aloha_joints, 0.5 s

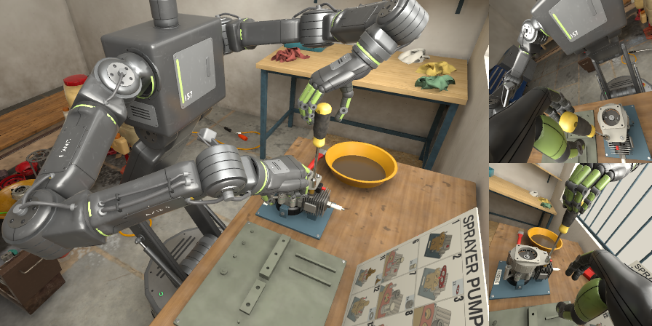R joints 44 63 -35 112 105 -60 -21, 435 -185 1043, -1 34 -94, 52 81 29, 46, tips 15 16 124, 24 78 125, 7 77 125, -10 41 66, -21 39 60. L joints 100 0 -78 47 128 -113 -95, 457 -30 1151, 0 -1 -100, 91 41 0, 47, tips 15 -16 124, 21 -78 125, 4 -77 126, -12 -77 122, -28 -79 109. Torso joints 453. Base. Camera 604 -639 1476, -40 70 -60, 87 48 -2
[1.740, 0.000, -1.353, 0.825, 2.225, -1.967, -1.651, 0.49, 0.015, -0.016, 0.124, 0.021, -0.078, 0.125, 0.004, -0.077, 0.126, -0.012, -0.077, 0.122, -0.028, -0.079, 0.109, 0.765, 1.102, -0.618, 1.961, 1.825, -1.049, -0.368, 0.48, 0.015, 0.016, 0.124, 0.024, 0.078, 0.125, 0.007, 0.077, 0.125, -0.010, 0.041, 0.066, -0.021, 0.039, 0.060, 0.453, 0.000, 0.000, 0.000]

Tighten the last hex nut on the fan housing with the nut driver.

[1.737, 0.195, -1.369, 1.121, 2.242, -1.638, -1.199, 0.48, 0.015, -0.016, 0.124, 0.021, -0.078, 0.125, 0.004, -0.078, 0.125, -0.012, -0.077, 0.122, -0.028, -0.080, 0.109, 0.768, 1.102, -0.618, 1.963, 1.824, -1.051, -0.363, 0.48, 0.015, 0.016, 0.124, 0.024, 0.078, 0.125, 0.007, 0.078, 0.125, -0.010, 0.041, 0.065, -0.021, 0.039, 0.060, 0.452, 0.000, 0.000, 0.000]
